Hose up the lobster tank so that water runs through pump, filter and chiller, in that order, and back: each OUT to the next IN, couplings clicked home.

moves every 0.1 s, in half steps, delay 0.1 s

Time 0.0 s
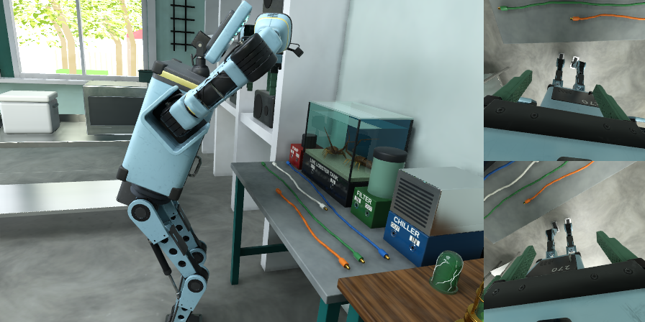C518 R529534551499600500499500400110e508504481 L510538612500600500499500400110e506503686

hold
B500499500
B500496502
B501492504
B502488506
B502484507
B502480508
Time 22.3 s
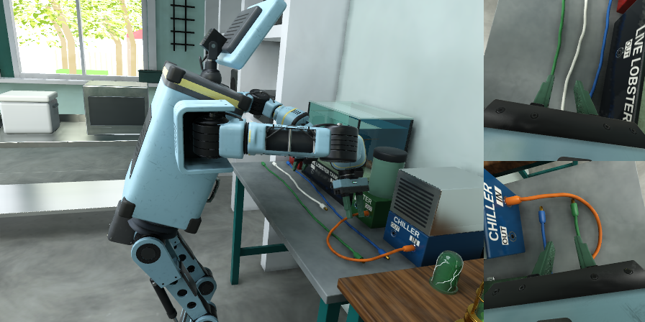C518 R603629507514587452404500471036e566554467 L574627620488587548597500525037e522554636

B500534500
B500536500
B501537500
B501538500
L502502500 B501538500
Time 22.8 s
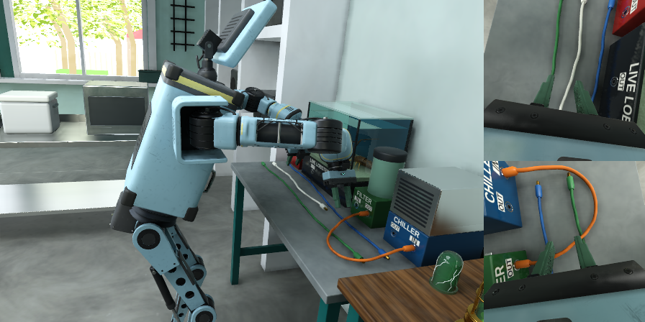C518 R599629527514587452404500471036e562554487 L569627640488587548597500525037e517554656

B500539499
B500539499
B501538500
B501538500
B501537500
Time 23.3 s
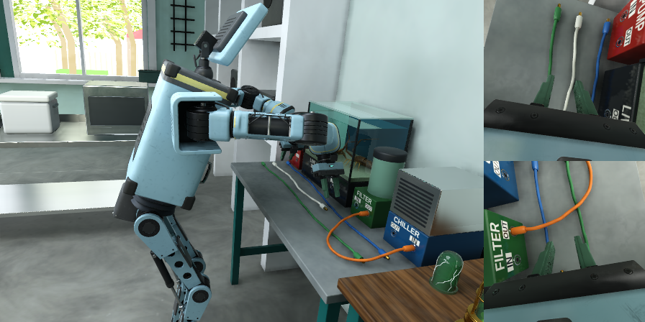C518 R594629545514587452404500472036e558554503 L565627658488587548597500525037e513554672

B500536500
B500534500
B500533500
B501531500
B501529499
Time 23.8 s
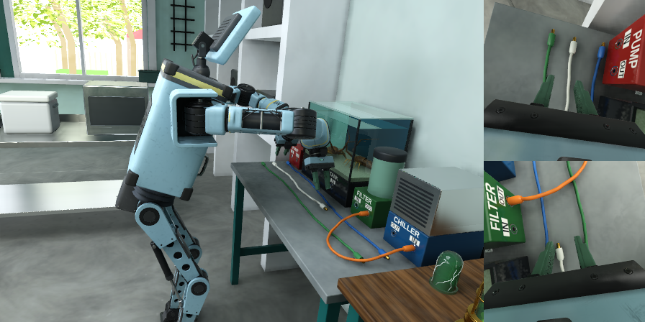C518 R589629565514586452404500472036e552554525 L560627678488587548597500525037e508554694

B501526499
B500523500
B500521500
B500518500
B500515500
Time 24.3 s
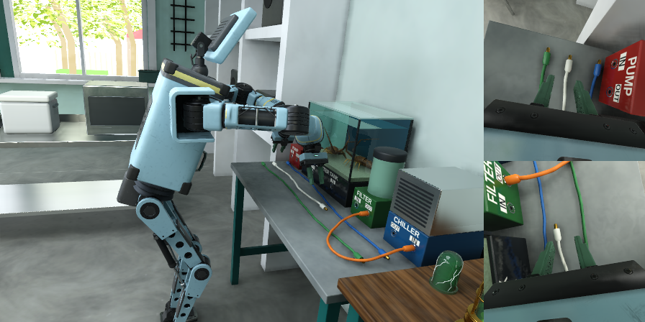C518 R587629576514586452404500472036e550554535 L558627689488587548597500525037e506554705

B500512500
B500509500
B500505500
hold
hold
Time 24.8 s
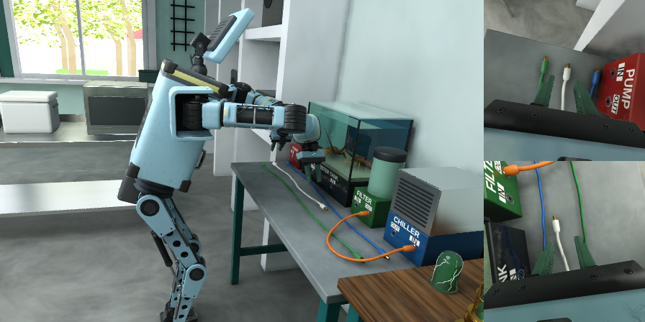C518 R585629581514586452404500472036e548554541 L556627694488587548597500525037e504554710

hold
hold
hold
R517516482 L502520517
R532532463500502500500 L505540530500498500500
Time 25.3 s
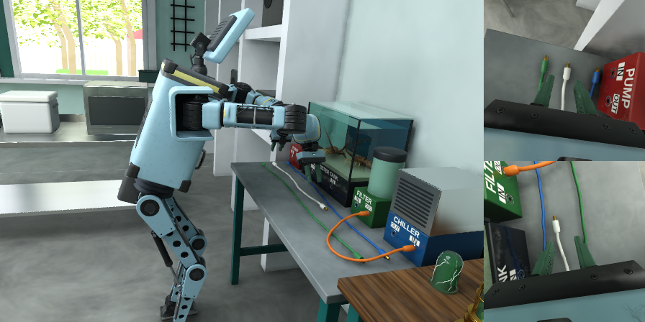C518 R587630580514587452404500472036e548555540 L557628695488587548597500525037e504555711

R536540457 L502550532
R532538465 L502546525500498500500
R523544473 L501546519
R518550480 L501548513500498500500
R511556488500502500500 L502550509
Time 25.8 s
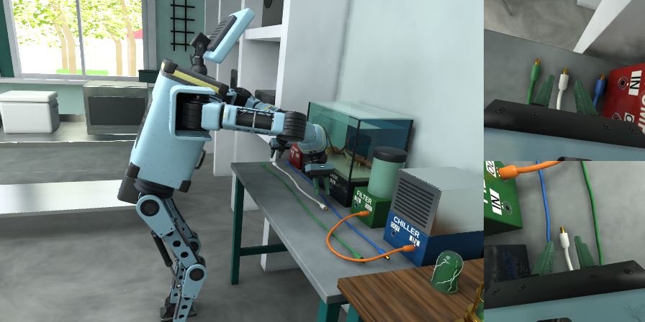C518 R594642571513587452404500473036e548562539 L557642702486587548596500527037e504563710

R506556493 L501550504e505524487
R502548499 L500542500
R500536498 L500530500
R500518500 L500518500
R500506500
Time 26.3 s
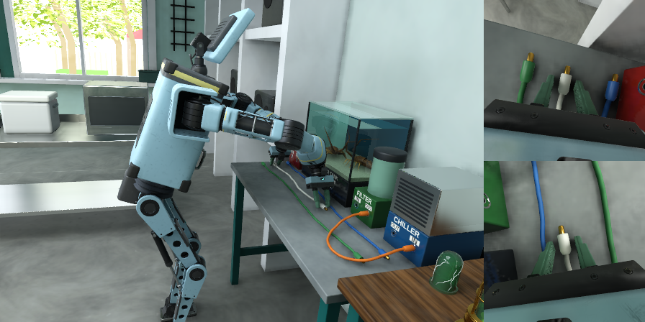C518 R595653570513586451404500474036e547569542 L558651702486587548596500527037e505568708

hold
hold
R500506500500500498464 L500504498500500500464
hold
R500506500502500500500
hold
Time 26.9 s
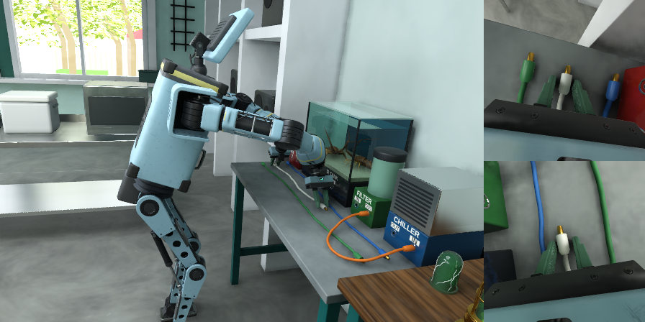C518 R594653570513586451404500474018e547569542 L557651702486586548596500527019e505569707

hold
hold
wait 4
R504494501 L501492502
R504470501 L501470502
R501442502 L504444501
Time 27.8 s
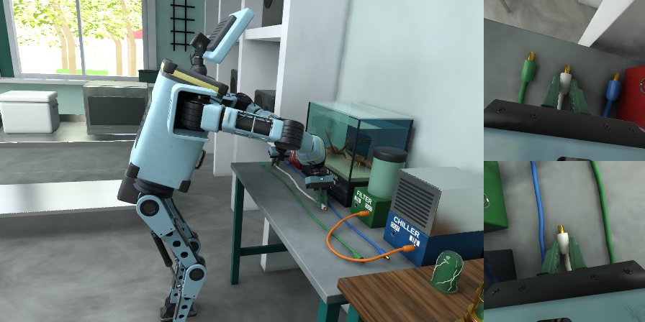C518 R595653570513587452404500474017e547569541 L557651702486586548596500527018e505568708

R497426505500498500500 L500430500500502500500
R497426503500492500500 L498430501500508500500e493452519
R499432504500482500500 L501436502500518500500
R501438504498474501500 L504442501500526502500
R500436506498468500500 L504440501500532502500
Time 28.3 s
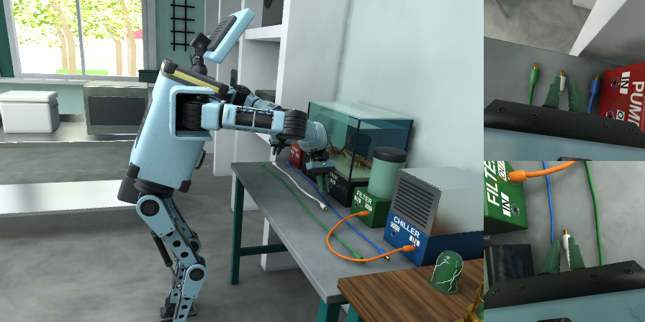C518 R595633571518587454407500464001e548555534 L558632702492587549598499517001e502555714

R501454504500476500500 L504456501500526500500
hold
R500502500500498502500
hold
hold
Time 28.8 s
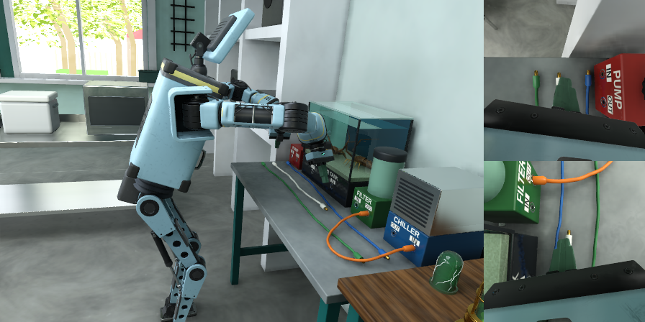C518 R595625572524587456413500451000e548551531 L559625702499587550600500503000e500552717

hold
R501520496500508500536 L498518500500492500536
R502542492500516500500 L496540499500484500500
R502558492500524500500 L496556499500480500500
R502562492500526500500 L498560500500476500500
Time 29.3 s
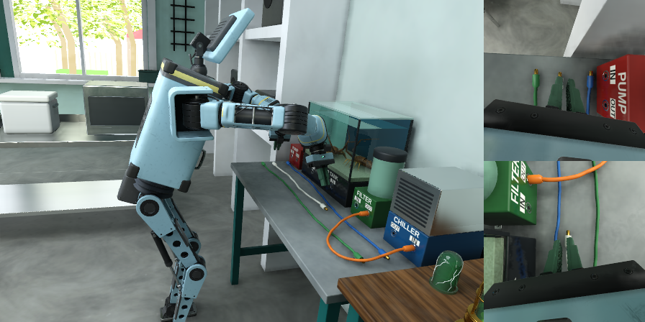C518 R595631571520587454409500459024e548556534 L558631702495587549599500511024e501557715

R500560494500522500500 L496556499500478500500
R501554496500518498500 L496550499500484500500
R500554498 L498550500500492500500e509526482
R500558498500502500500 L500554500e509526482
R502548500 L500546500
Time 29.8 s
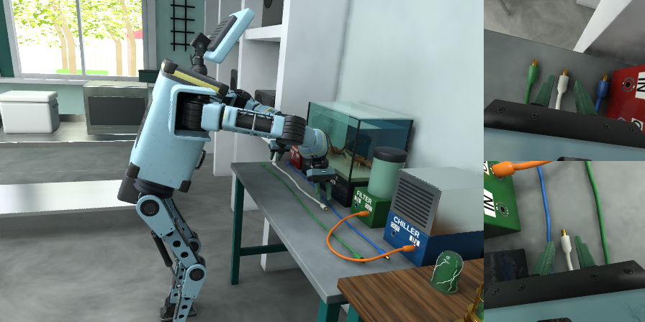C518 R595646569513586451403500474036e548565539 L557644702487587548597500526036e504565710

R500534500 L498534500
R500516500 L500516500
hold
hold
R500506500500500500464 L500504500500500500464
